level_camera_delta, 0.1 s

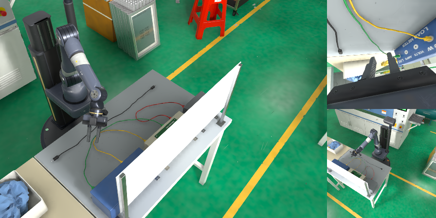R -271 1240 838, -9 67 -74, 99 0 -12, 31. Base. Camera 1345, 5 76 65, 100 -6 0

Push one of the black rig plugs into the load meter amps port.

R457506492500520501500 B500500500
